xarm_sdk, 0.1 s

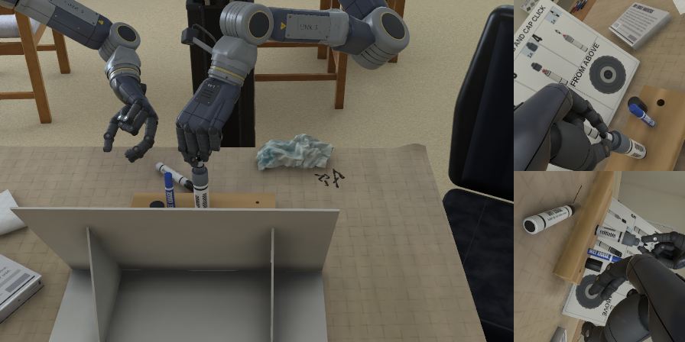R 439 -164 968, 79 -40 -47, 45 89 0, 36, tips 15 21 124, 24 72 125, 6 73 125, -10 40 65, -21 39 60. L 544 -6 1024, 6 -1 -100, -81 59 -6, 0, tips 15 -37 123, 18 -58 125, 7 -44 63, -10 -42 56, -22 -42 51. Base. Camera 1465 98 1691, -80 -1 -60, 0 100 -1
right.set_servo_cartesian([438.9, -163.7, 967.9, -179.6, 61.8, 153.7])
right.set_gripper_position(320)
right.move_thumb(15.3, 21.3, 123.8)
right.move_index(24.2, 72.3, 125.2)
right.move_middle(6.1, 72.7, 124.6)
right.move_ring(-10.3, 40.4, 65.5)
right.move_little(-21.1, 38.9, 59.8)
left.set_servo_cartesian([543.8, -5.6, 1023.6, -176.8, 1.8, -125.9])
left.set_gripper_position(0)
left.move_thumb(15.3, -36.8, 123.2)
left.move_index(18.1, -57.6, 124.6)
left.move_middle(6.8, -44.5, 63.1)
left.move_ring(-9.9, -42.4, 56.2)
left.move_little(-22.1, -41.9, 51.4)
base.move(0.0, 0.0, 0.0)

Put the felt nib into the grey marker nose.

right.set_gripper_position(321)
right.move_thumb(15.4, 21.2, 123.9)
right.move_ring(-10.3, 40.5, 64.9)
right.move_little(-20.7, 38.8, 59.7)
left.set_servo_cartesian([543.2, -5.6, 1016.1, -176.9, 1.8, -125.9])
left.move_thumb(18.1, -57.6, 114.8)
left.move_index(20.2, -35.6, 114.5)
left.move_middle(6.8, -44.4, 63.3)
left.move_ring(-10.0, -42.9, 56.1)
left.move_little(-21.7, -42.1, 51.7)
